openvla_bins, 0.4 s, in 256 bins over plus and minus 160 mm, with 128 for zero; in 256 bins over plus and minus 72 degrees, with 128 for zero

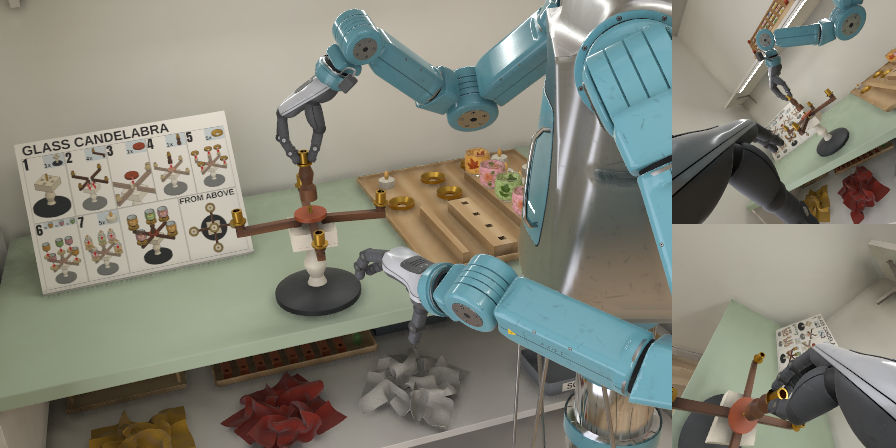R -55 -119 1362, 8 90 44, -97 -4 26, 10, tips 15 34 125, 24 59 126, 6 59 125. L 76 109 1110, -25 58 77, 53 75 -39, 96, tips 15 12 123, 21 -106 124, 4 -106 125. Base. Camera 763, -8 -90 -44

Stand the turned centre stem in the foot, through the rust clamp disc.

130 134 131 127 127 130 0 128 128 128 128 128 128 128 128 128 128 128 128 128 128 128 255 128 128 128 128 128 128 128 128 128 128 128 128
